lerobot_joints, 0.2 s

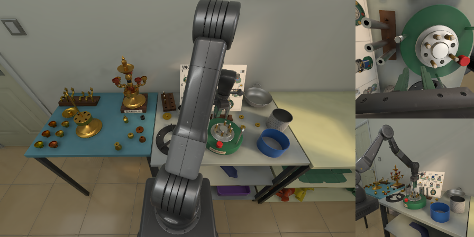R joints 18 49 84 2 48 63, 532 -218 926, -1 3 -100, -99 -13 0, 25. Torso joints 535. Base. Head 0 48. Camera -89 -1 1575, 67 0 -75, 0 -100 0
{"j1.pos": 18.3, "j2.pos": 49.1, "j3.pos": 84.1, "j4.pos": 2.3, "j5.pos": 47.8, "j6.pos": 62.6, "grip.pos": 23, "t1.pos": 534.9, "forward.pos": 0.0, "left.pos": 0.0, "turn_left.pos": 0.0, "pan.pos": 0.1, "tilt.pos": 48.1}

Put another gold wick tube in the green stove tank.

{"j1.pos": 13.2, "j2.pos": 50.7, "j3.pos": 81.1, "j4.pos": 4.4, "j5.pos": 49.5, "j6.pos": 67.1, "grip.pos": 23, "t1.pos": 535.0, "forward.pos": 0.0, "left.pos": -0.1, "turn_left.pos": 0.0, "pan.pos": 0.1, "tilt.pos": 48.1}
